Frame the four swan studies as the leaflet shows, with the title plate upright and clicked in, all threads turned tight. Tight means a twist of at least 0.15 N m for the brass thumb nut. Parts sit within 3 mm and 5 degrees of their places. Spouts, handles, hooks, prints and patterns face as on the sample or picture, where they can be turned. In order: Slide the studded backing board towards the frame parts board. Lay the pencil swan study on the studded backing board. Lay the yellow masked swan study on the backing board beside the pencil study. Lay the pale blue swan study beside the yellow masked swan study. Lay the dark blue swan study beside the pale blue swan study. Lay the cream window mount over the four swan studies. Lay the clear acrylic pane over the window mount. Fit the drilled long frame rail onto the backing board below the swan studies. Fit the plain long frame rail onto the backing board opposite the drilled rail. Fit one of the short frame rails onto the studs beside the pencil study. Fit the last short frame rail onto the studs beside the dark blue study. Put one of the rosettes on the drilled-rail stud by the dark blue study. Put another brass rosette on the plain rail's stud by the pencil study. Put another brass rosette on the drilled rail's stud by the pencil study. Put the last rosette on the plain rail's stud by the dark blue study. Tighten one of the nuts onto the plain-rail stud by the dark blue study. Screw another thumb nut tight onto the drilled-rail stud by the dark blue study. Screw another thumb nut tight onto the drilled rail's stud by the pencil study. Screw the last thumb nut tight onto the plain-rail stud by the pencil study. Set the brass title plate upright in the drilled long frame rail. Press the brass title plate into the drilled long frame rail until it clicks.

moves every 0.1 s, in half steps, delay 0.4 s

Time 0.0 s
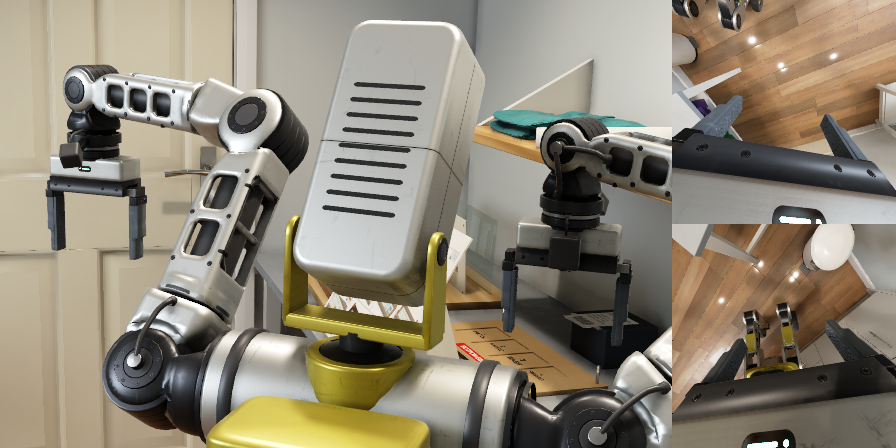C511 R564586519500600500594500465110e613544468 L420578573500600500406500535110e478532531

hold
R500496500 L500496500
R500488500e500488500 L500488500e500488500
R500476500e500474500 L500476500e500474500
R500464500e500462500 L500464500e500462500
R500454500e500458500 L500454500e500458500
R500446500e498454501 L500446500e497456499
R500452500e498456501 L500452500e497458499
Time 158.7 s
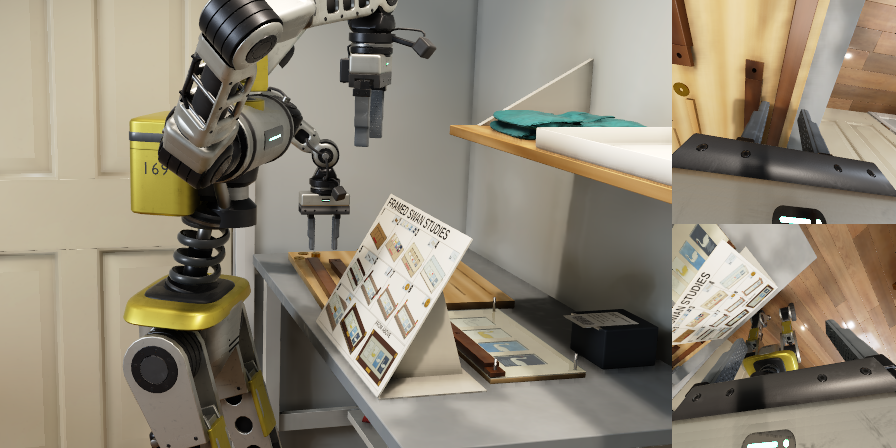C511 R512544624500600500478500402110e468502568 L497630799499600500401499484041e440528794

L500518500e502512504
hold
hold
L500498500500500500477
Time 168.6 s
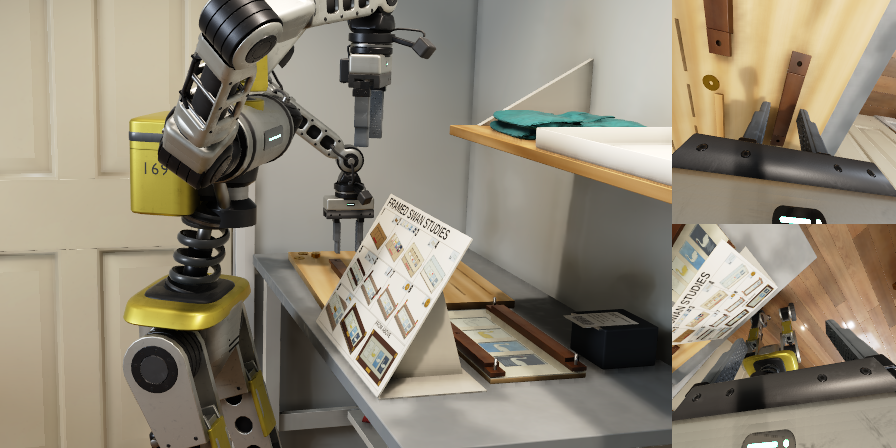C511 R512544624500600500478500402110e468502568 L510631810501600500402500481038e453533800

hold
L500514503
L498530506
L496544509
L497548510
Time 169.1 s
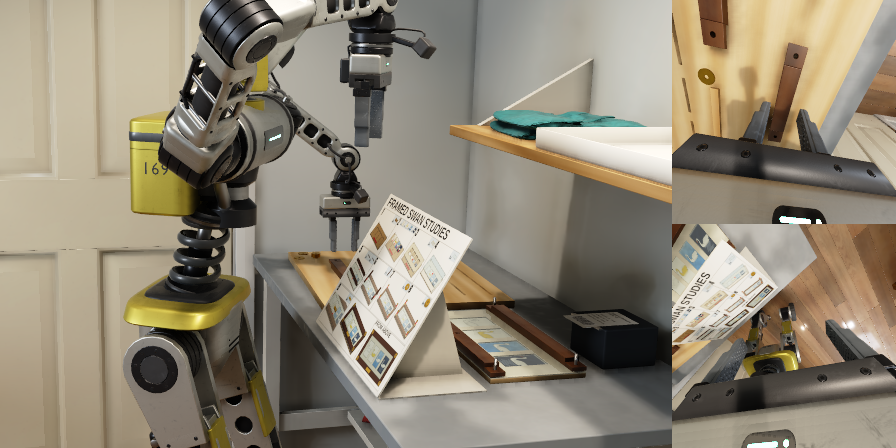C511 R512544624500600500478500402110e468502568 L509631811500600500402500481038e452533800

L500542507
L500528503
L500514500
L498504499502500501500
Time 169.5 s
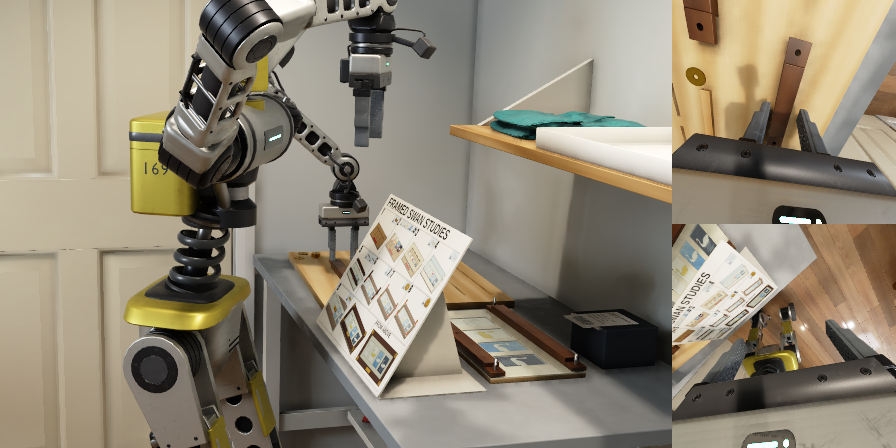C511 R512544624500600500478500402110e468502568 L508638813500600500402500481038e455535801

hold
L500500500500502500480
hold
hold
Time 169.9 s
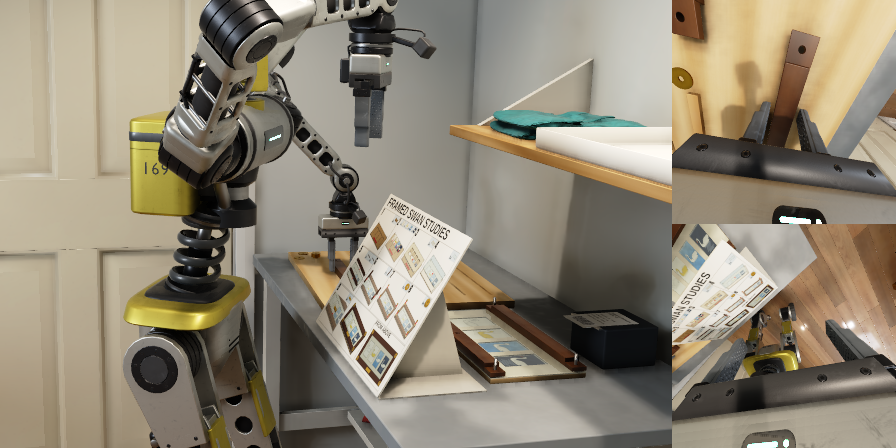C511 R512544624500600500478500402110e468502568 L508644813500600500402500481038e459537802

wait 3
L500478500
L502456497e470492493
L513454487500508500500e479492494
L527464475500520500500
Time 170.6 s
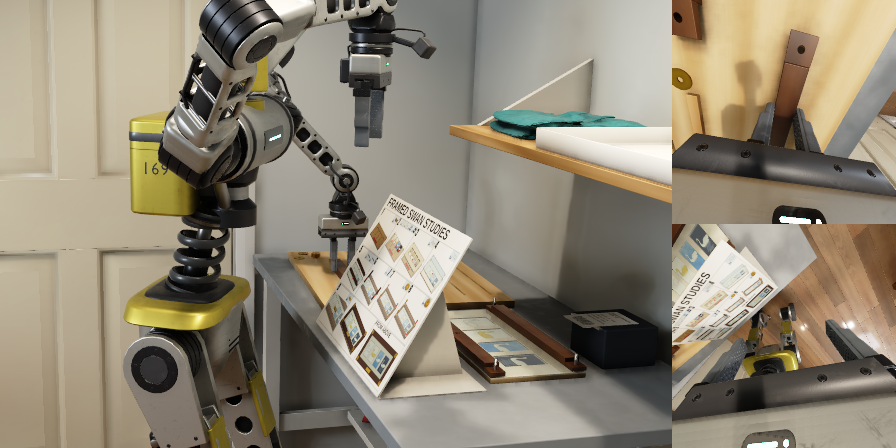C511 R512544624500600500478500402110e468502568 L508643813500600500402500482027e459537802

L539478462500530500500
L546490452500534500500
L550496448500536500500
L552498449500538500500
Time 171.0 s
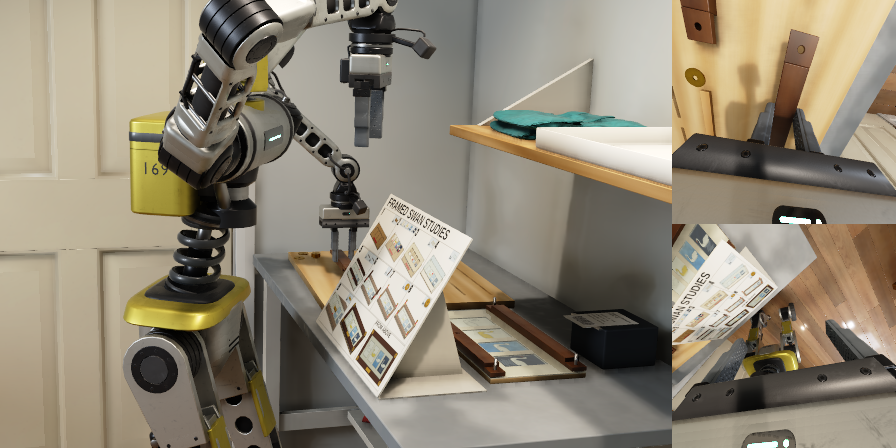C511 R512544624500600500478500402110e468502568 L509636812500600500401500484027e455535801

L552498449500538500500
L552498449500538500500
L550498448500538500500
L552498449500536500500
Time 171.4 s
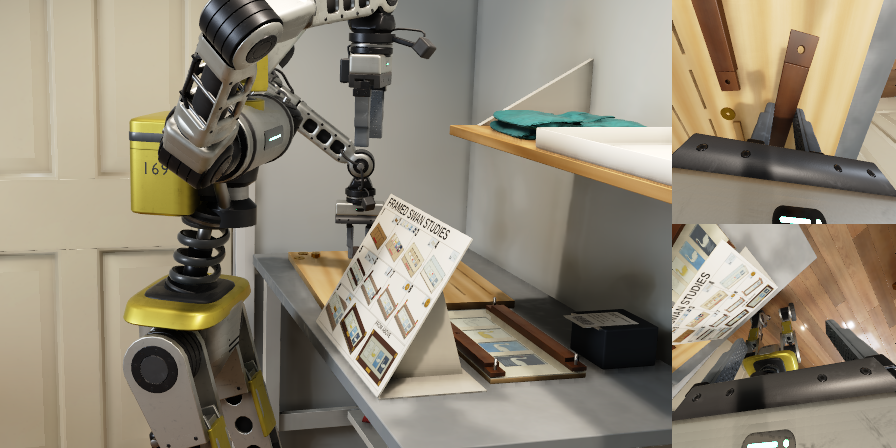C511 R512544624500600500478500402110e468502568 L519633803500600500400500508027e460536802

L552500449500536500500
L552500449500536500500
L550500448500538500500
L551500446500538500500
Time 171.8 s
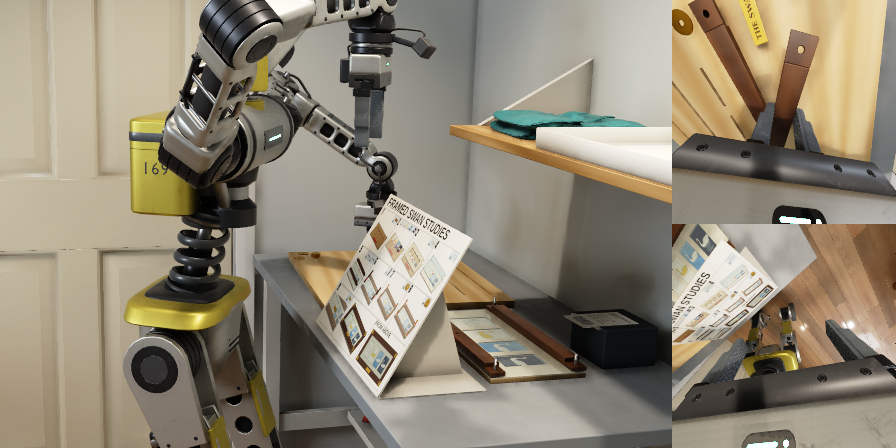C511 R512544624500600500478500402110e468502568 L530633791500600500407500537027e470540804

L551502446500536500500
L551504446500536500500
L550506448500538500500
L551506446500538497500
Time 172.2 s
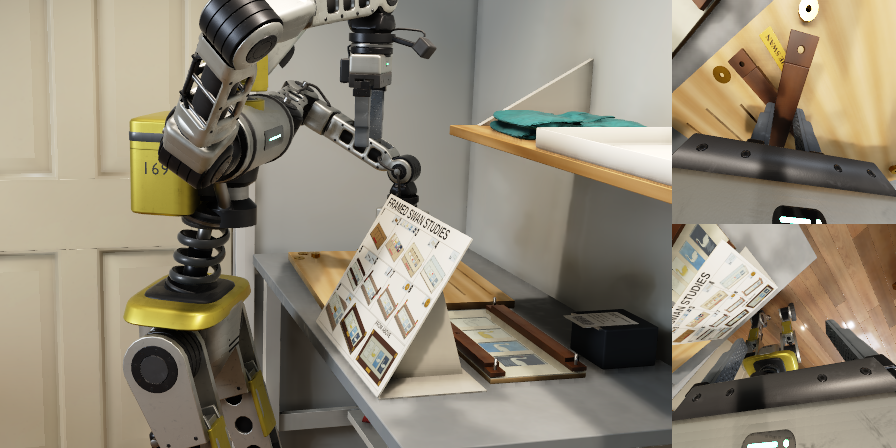C511 R512544624500600500478500402110e468502568 L541633780500600500421500561027e481545804

L551506446500536497500
L550508445500536500500
L547510448500534500500e559520469
L542510454500532500500
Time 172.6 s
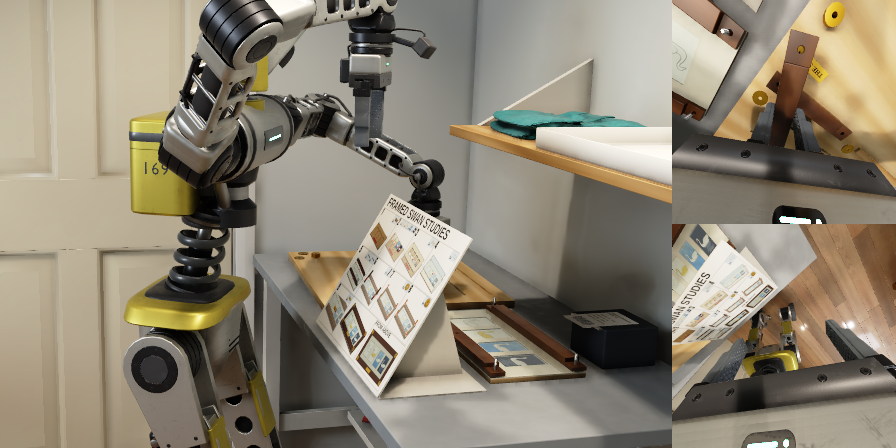C511 R512544624500600500478500402110e468502568 L552634768500600500441500581027e494552801

L531506466500524500500
L518506476500516500500
L510504487
hold
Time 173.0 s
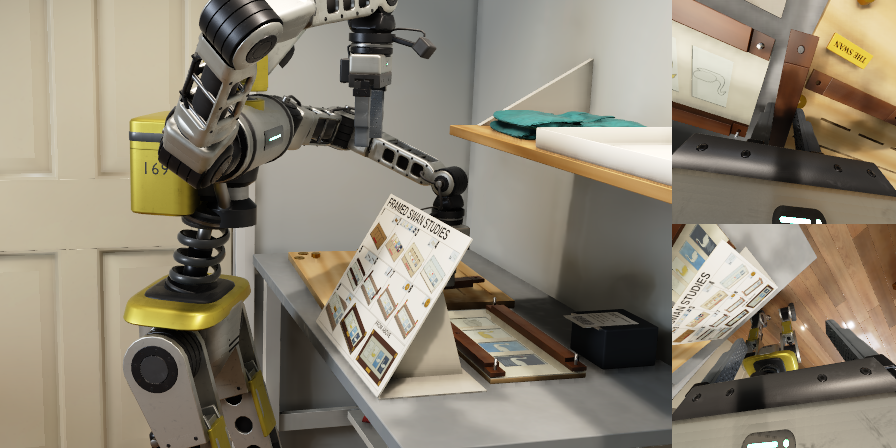C511 R512544624500600500478500402110e468502568 L563636757500600500465500594027e506558795

hold
hold
hold
hold
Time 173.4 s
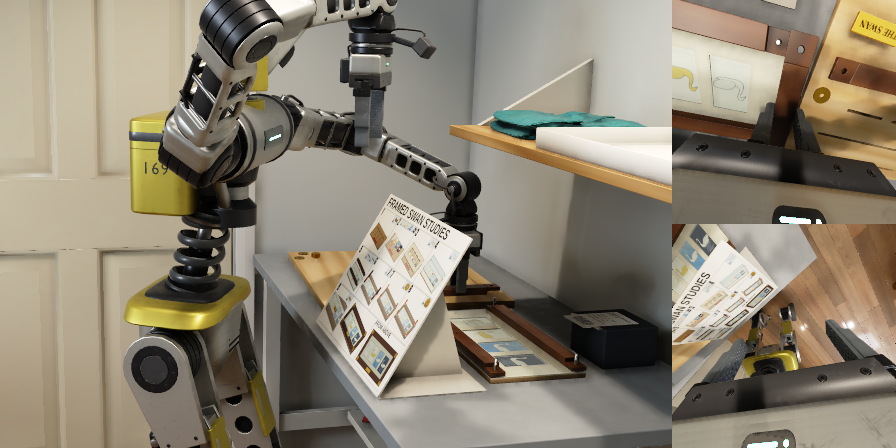C511 R512544624500600500478500402110e468502568 L568637751500600500478500597027e512560791

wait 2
L503502487
L504504475
L505506471
L504506475
hold
L500500497
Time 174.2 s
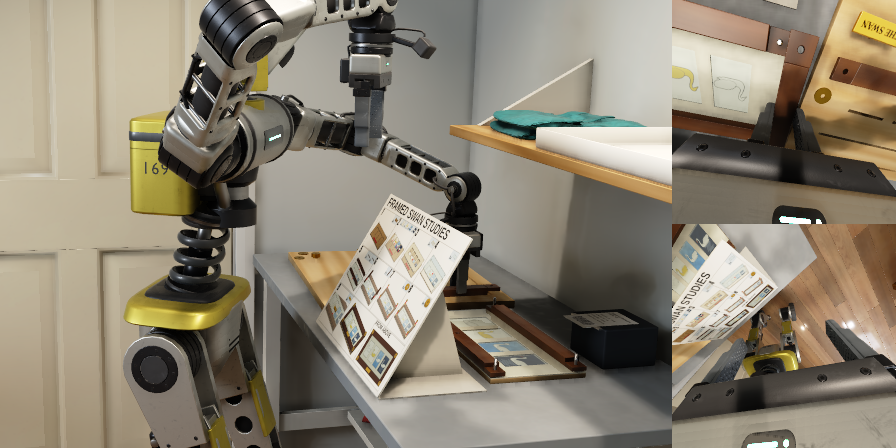C511 R512544624500600500478500402110e468502568 L568637750500600500477500597027e513560791

hold
hold
hold
L500504500
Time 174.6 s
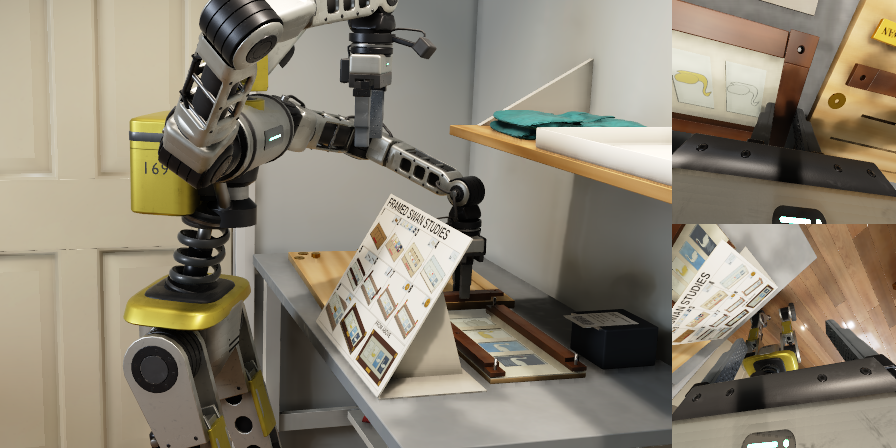C511 R512544624500600500478500402110e468502568 L569638745500600500477500597027e515561789

L500508500
L501510498
L501510498
L500508500
L499508502
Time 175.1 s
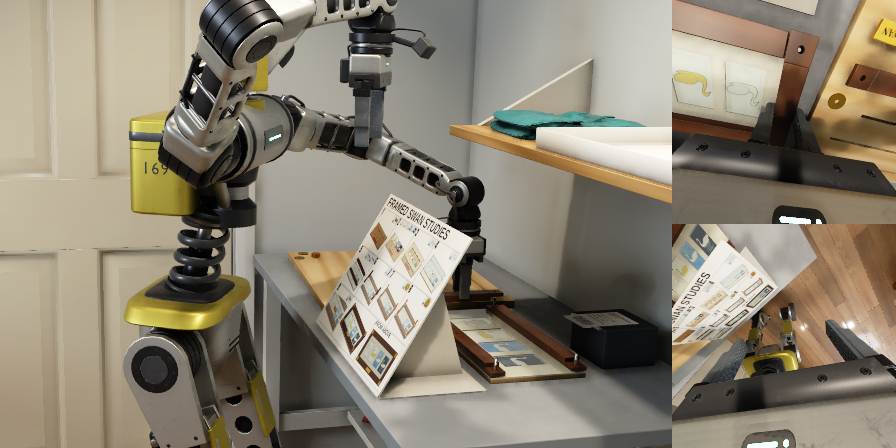C511 R512544624500600500478500402110e468502568 L569639745500600500477500597027e515562789

L499510502
L499510502
L499510502
L499510502
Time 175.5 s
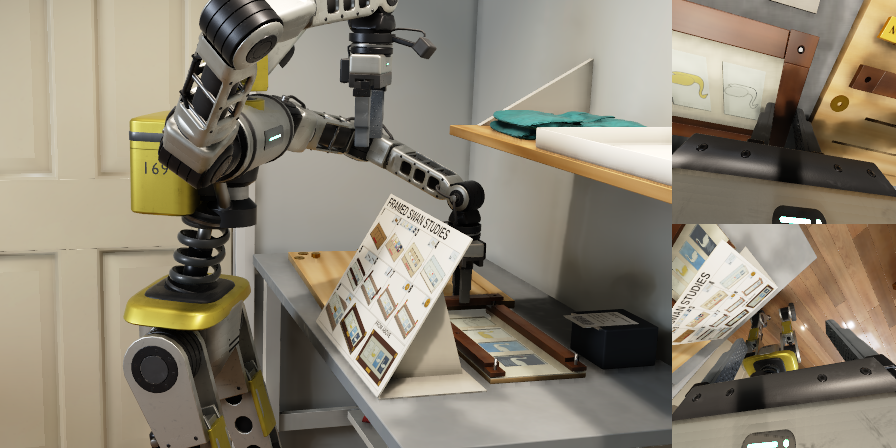C511 R512544624500600500478500402110e468502568 L569641745500600500477500597027e516562788

L500510503
L500508503
hold
L499502502
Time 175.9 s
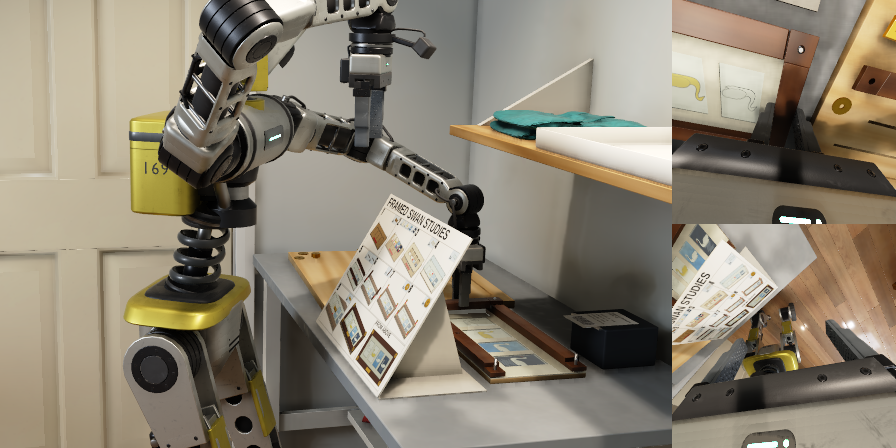C511 R512544624500600500478500402110e468502568 L569643745501600500478500597027e516563788

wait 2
L500500503502500501511
hold
L502500501500500500500
hold
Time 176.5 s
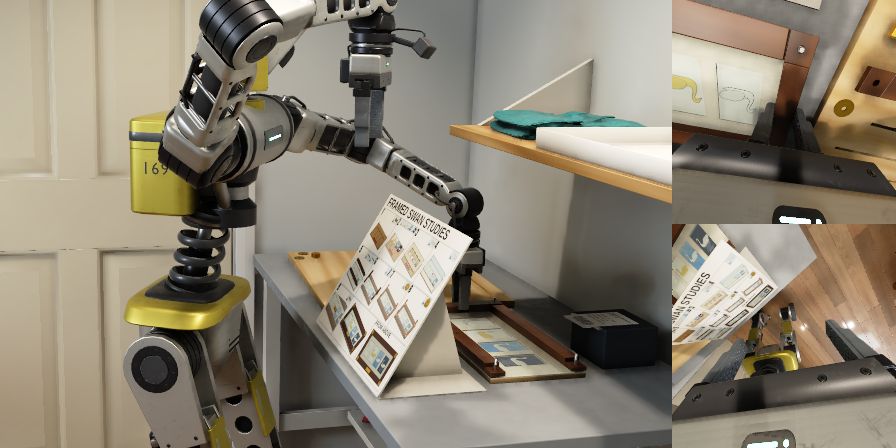C511 R512544624500600500478500402110e468502568 L569644745501600500478500597027e516564788

L500488500
L496470502500498500500
L488458516500490500500
L473462535500478500500
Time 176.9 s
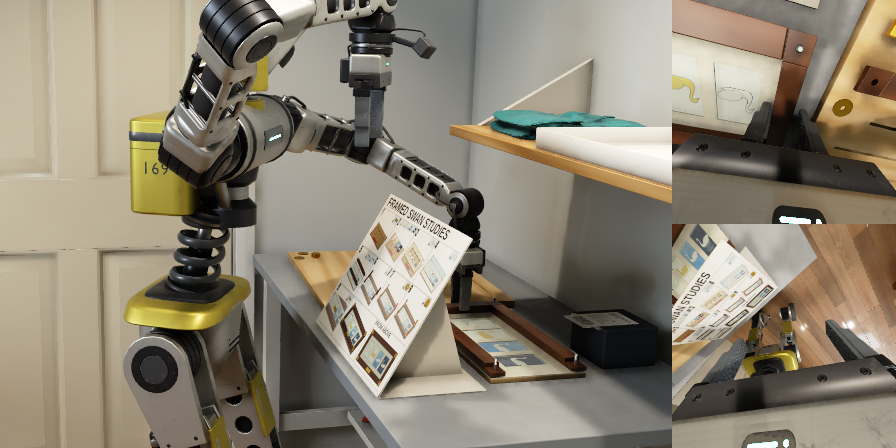C511 R512544624500600500478500402110e468502568 L569645746500600500478500597038e516564788

L464468548500468500500
L461474551500464500500
L461478551500464500503
L461480548500464500500
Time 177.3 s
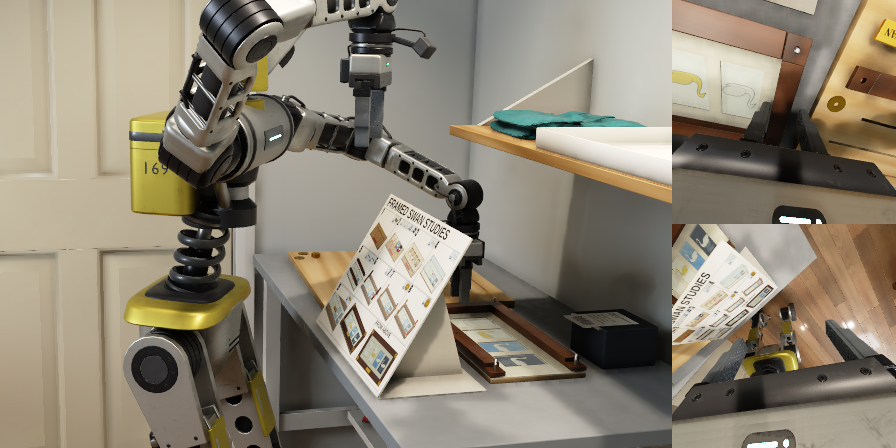C511 R512544624500600500478500402110e468502568 L568639747500600500475500597038e514561790

L463482545500464500500
L464484543499466502500
L466488542499466502500
L470490540500464500500
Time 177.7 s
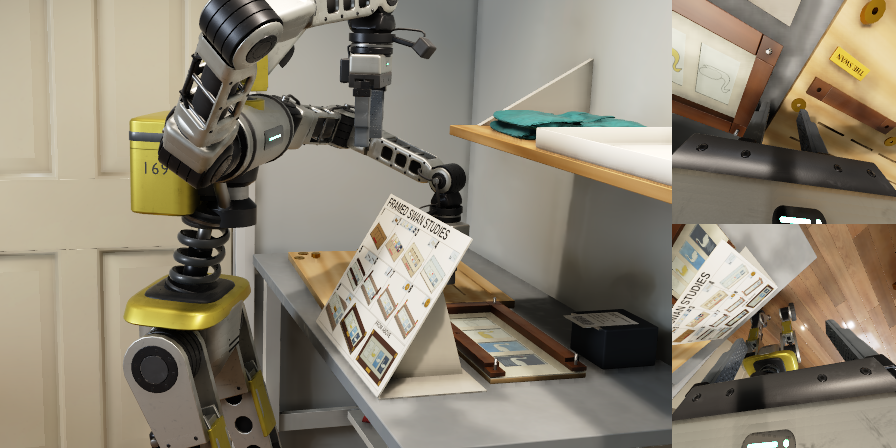C511 R512544624500600500478500402110e468502568 L560633758501600500451500587041e503556797

L471490538500464500500
L472492534500466500500
L470496533502466501500
L471498531502464501500
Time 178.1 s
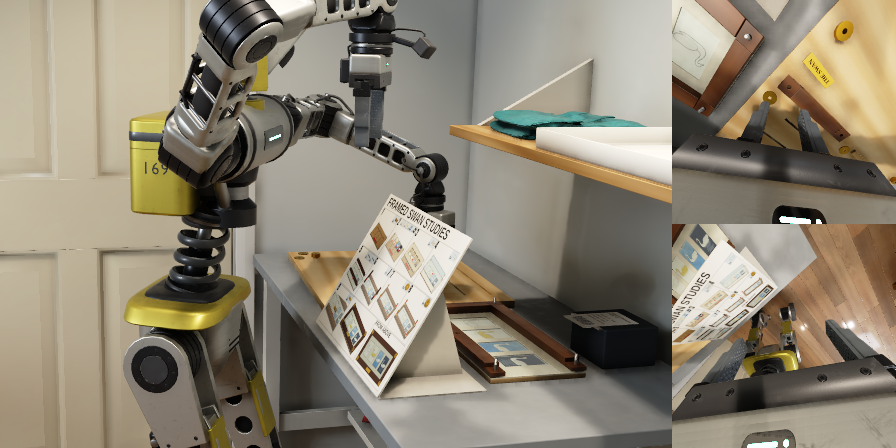C511 R512544624500600500478500402110e468502568 L552629767500600500430500571041e493551801

L475500529500464500500e468492506
L477502527498464499500
L478502526500464500500
L479502524500466500500
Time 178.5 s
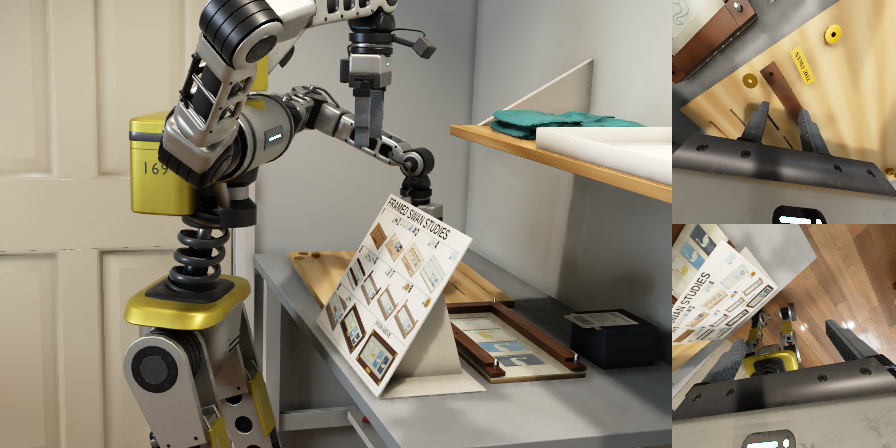C511 R512544624500600500478500402110e468502568 L545628775500600501413500550041e484547803

L480504523500466500500
L479506521499466502500
L483506519500466500500
L487506517500468500500
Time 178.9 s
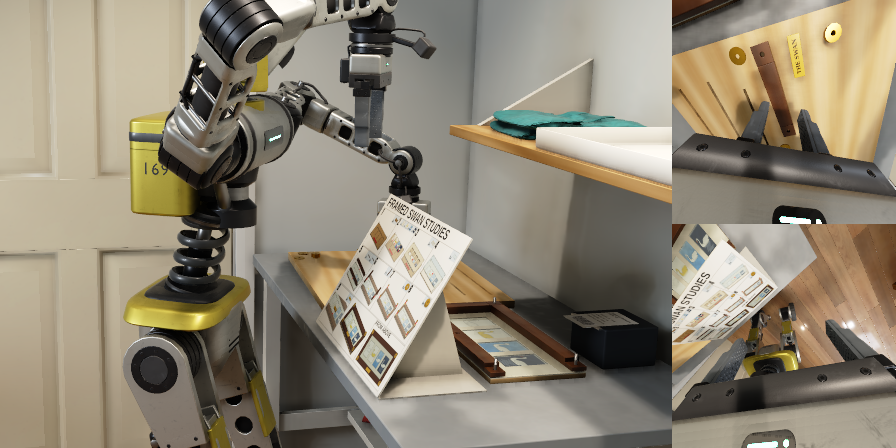C511 R512544624500600500478500402110e468502568 L540628781500600501403500524041e478545804

L487504513500474500500
L490504510500482500500
L495502506500490500500
hold
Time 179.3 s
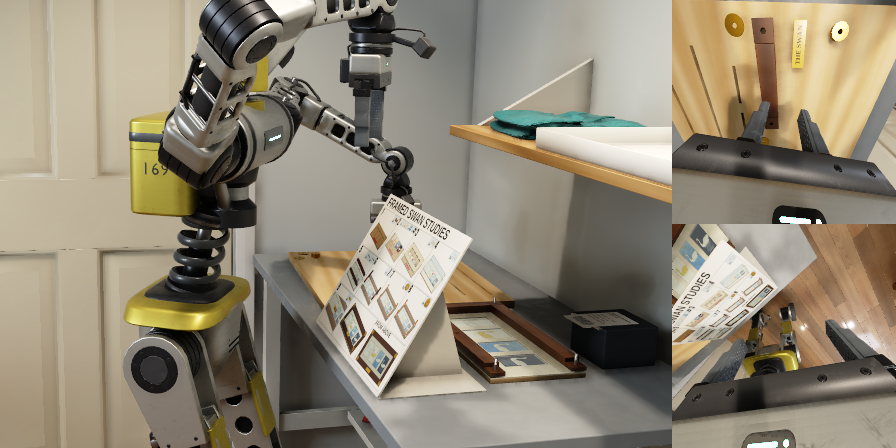C511 R512544624500600500478500402110e468502568 L536629785500600500400500499041e474542804

hold
L500500500
hold
B500500495
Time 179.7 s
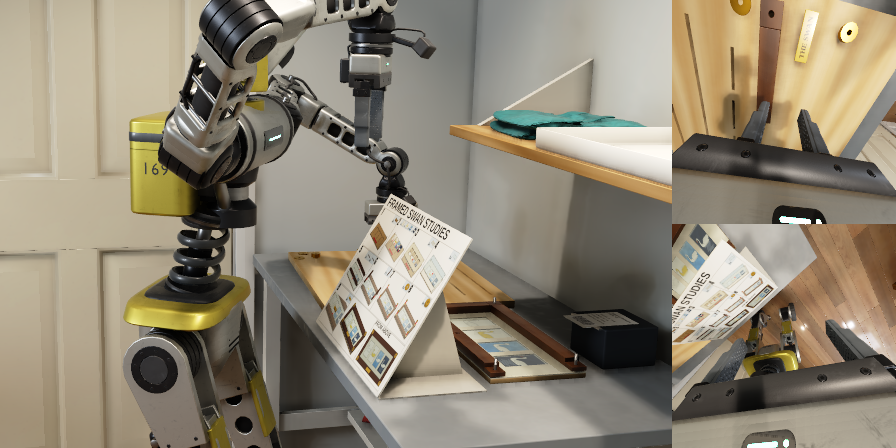C511 R512544624500600500478500402110e468502568 L534630788500600500401500484041e472541804

B500500481
B500500465
R500500497 B500500458
L501500498 B500500464
B500500480
hold
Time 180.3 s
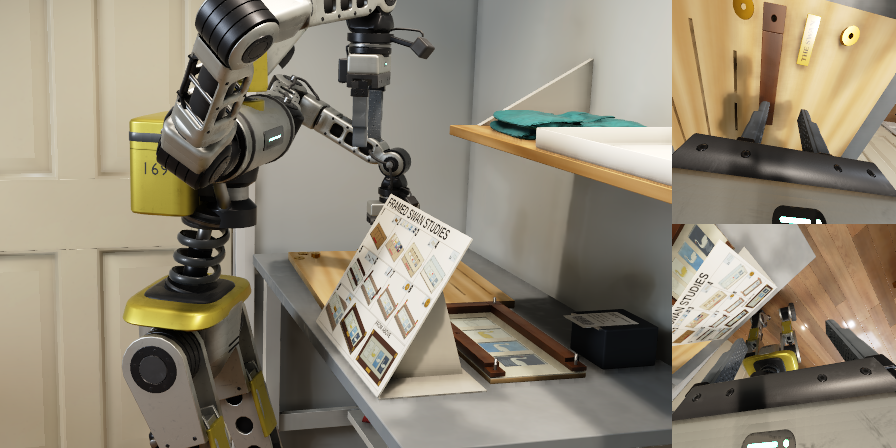C511 R511544622500600500476500403110e466502567 L536630786500600500401500486041e475541803

R501500503 L499500502
hold
hold
hold
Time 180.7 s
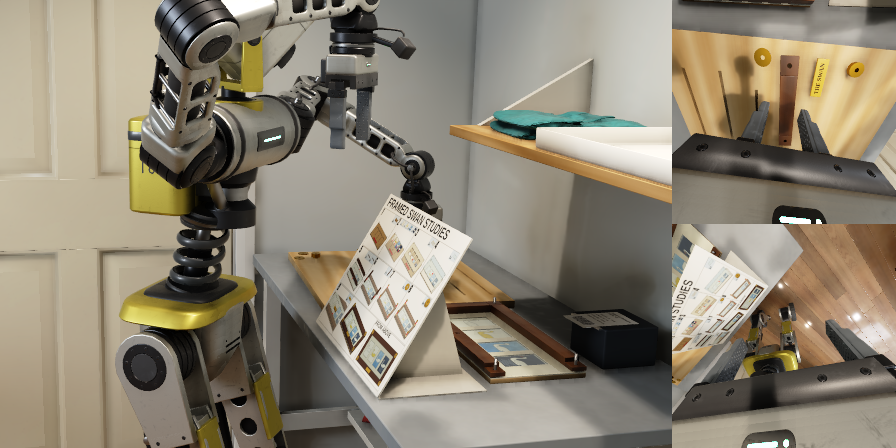C511 R505544616500600500466500406110e454502566 L547630776500600500400500496041e488542800

L498502503500494500500
L495502509500486500500
L493504512500480500500
L491504511500478500500
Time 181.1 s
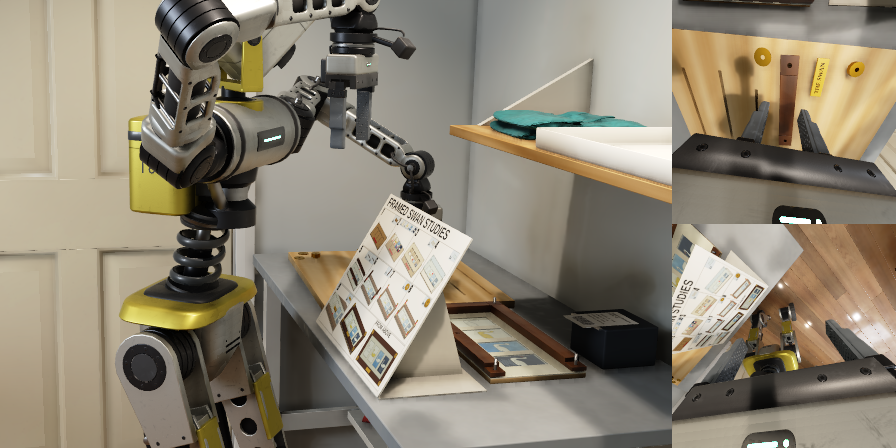C511 R505544616500600500466500406110e455502566 L547630776500600500400500496041e487541800

L493504508500482500500
L496502507500488500500
L498502503500494500500
L499500502
